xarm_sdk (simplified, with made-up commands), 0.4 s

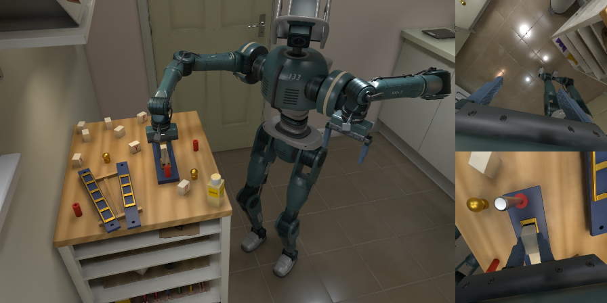R 590 -177 1052, 0 0 -100, 85 -53 0, 25. L 309 382 1209, 0 0 -100, 0 -100 0, 110. Base. Camera 1179 680 1845, -59 -53 -61, -68 73 2
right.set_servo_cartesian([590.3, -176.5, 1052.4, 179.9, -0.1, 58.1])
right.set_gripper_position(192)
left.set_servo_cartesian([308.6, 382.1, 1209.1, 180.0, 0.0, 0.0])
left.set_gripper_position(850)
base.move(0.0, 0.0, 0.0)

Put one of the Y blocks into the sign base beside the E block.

right.set_servo_cartesian([589.8, -176.8, 1037.5, 179.9, 1.0, 58.1])
right.set_gripper_position(3)
